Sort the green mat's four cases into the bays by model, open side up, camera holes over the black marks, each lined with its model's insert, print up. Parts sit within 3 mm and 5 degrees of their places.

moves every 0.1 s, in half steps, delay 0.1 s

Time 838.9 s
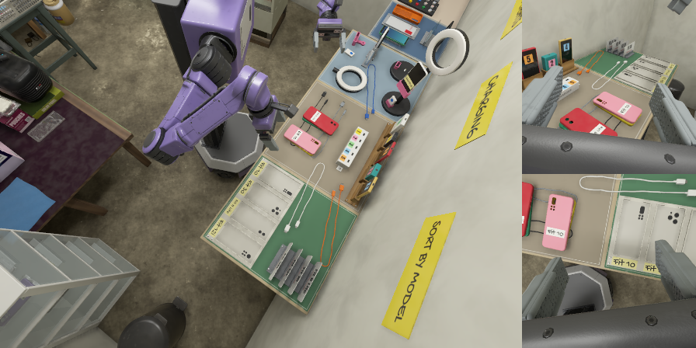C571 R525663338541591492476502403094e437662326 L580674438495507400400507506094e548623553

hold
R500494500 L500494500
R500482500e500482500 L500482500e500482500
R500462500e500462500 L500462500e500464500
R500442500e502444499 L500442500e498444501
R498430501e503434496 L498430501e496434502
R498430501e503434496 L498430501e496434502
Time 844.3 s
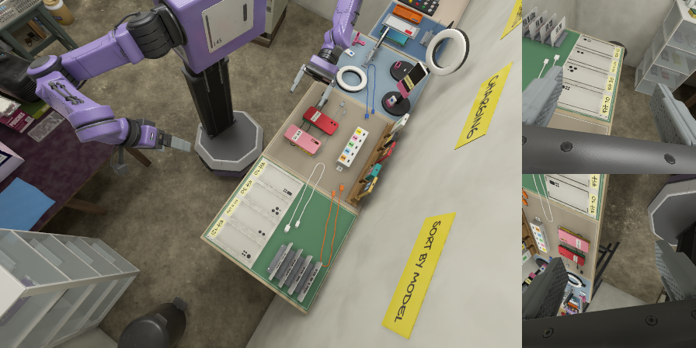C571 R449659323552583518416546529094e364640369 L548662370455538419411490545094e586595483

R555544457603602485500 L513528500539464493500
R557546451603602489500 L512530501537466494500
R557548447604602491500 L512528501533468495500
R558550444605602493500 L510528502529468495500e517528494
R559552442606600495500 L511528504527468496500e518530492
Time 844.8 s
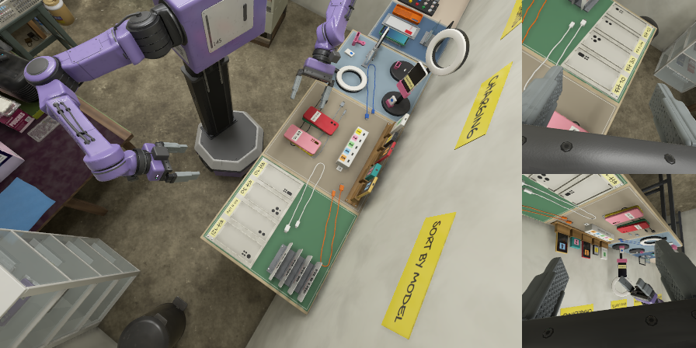C571 R459667315573563527461507592094e365637365 L551667370474558423403485521094e583591482

R561554441607600496500 L511530504526466494500
R562556438608600496500 L513532505526464494500
R561558436608600494500 L511536506526462494500
R559560437609598493500 L511542506523458493500
R558560440608598491500 L511550508523454493500
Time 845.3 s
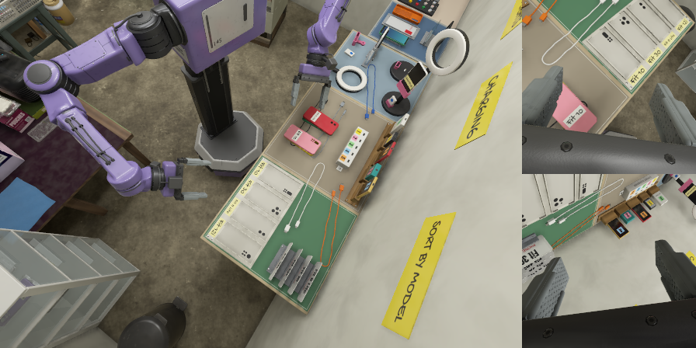C571 R471679302588546510524437574094e369635358 L553674371494573431401486494094e585594476

R557558442609598489500 L511558510523450492500
R557556447608598485500 L510562511520448491500
R553552449608598480500 L510568513515446489500
R550550452607598479500 L509574514509446487500
R543548455605598475500 L508580516504446485500
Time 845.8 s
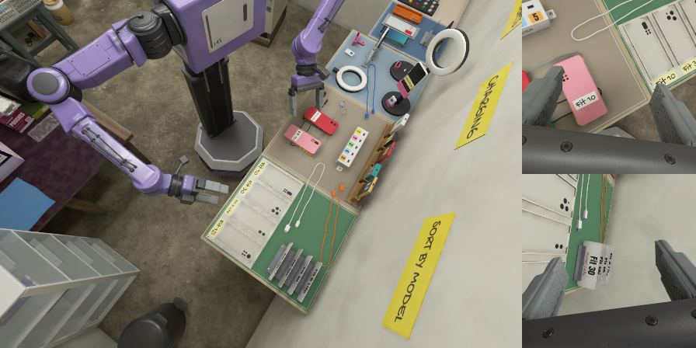C571 R481688293590541487541409503094e373634353 L554684373517580442407494464094e583593465

R540544459604600471500 L506586517499446483500
R534540464602600468500 L505590520494448483500
R529536467598602465500 L502590519489450481500
R520534468596600464500 L500588520485456483500
R515532471591598464500 L499582516483462482500
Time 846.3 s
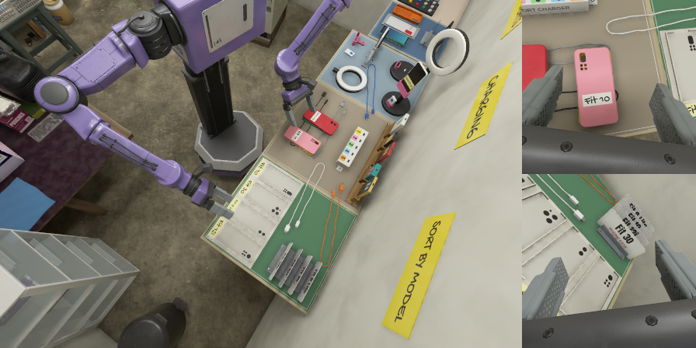C571 R487696285580544459503430429094e379634347 L556700376543576452424502435094e578599445

R510530473583594465500 L499576516482470484500
R509530476576586469500 L498570514482474486500
R510530480567574473500 L499562512485480487500e452554434
R511526481557562476500 L498556510486484489500
R512522483546548481500 L499546507489490492500
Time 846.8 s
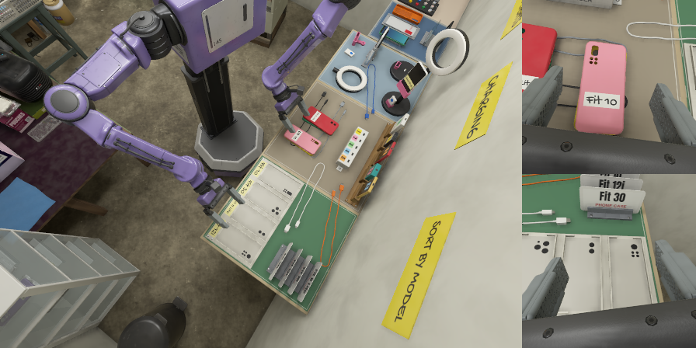C571 R490703280560557444444481420094e388634340 L556715379560565454439501421094e568612426

R509518487535538486500 L498538505493494494500
R509512491526526490500 L499528503496496497500
R509508496516518492500 L499520503
R507504497511510495500
L500506500
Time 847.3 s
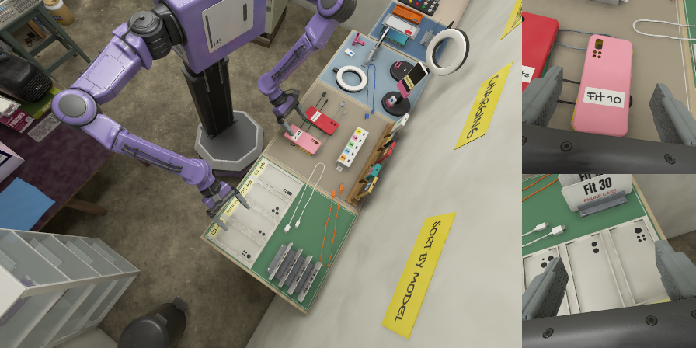C571 R491705278554562444429498429094e391634337 L555720379563562454441500419094e565617422

hold
R500500500
hold
hold
L508516494
L516536488500500500494
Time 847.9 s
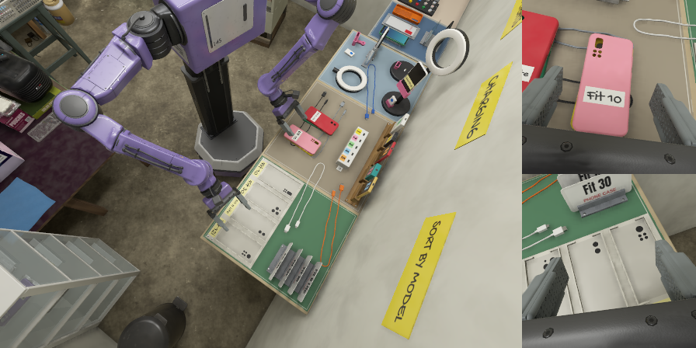C571 R492705278554563444428500430094e392634337 L555721379563562454441500419094e565618422

L527560478
L532574474
L528572476
L522560481
L513538490
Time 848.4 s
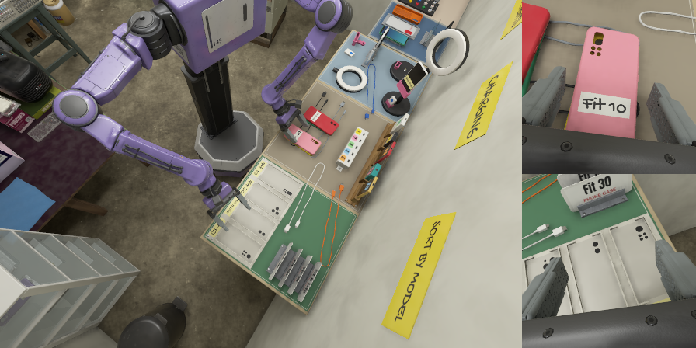C571 R492705278554563444428500430094e392634337 L560732375564562454442500419088e566626421

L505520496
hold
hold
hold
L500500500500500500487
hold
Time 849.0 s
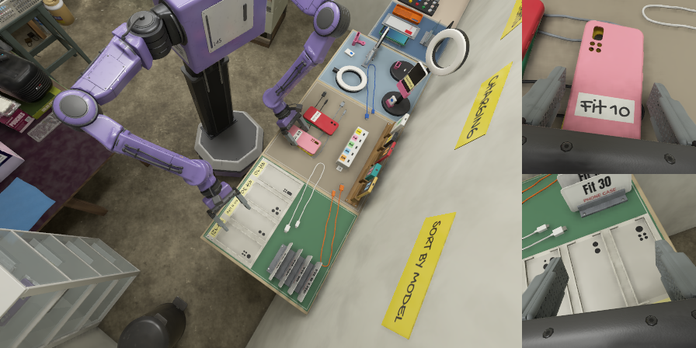C571 R492705278554563444428500430094e392634337 L561735374563562454441500419088e566630421

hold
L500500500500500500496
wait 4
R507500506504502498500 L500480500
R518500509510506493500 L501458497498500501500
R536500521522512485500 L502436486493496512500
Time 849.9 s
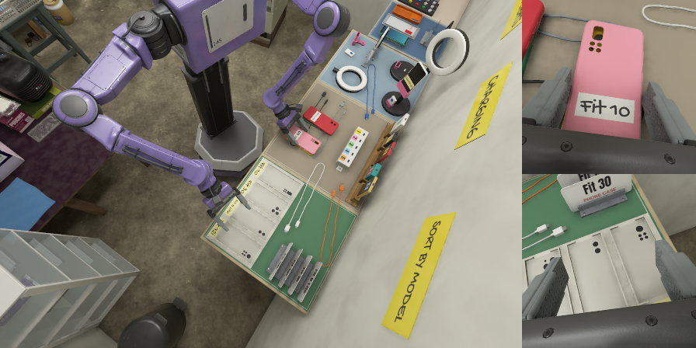C571 R492705278554563445428501431094e392634337 L561734374563562454441500419077e566630421

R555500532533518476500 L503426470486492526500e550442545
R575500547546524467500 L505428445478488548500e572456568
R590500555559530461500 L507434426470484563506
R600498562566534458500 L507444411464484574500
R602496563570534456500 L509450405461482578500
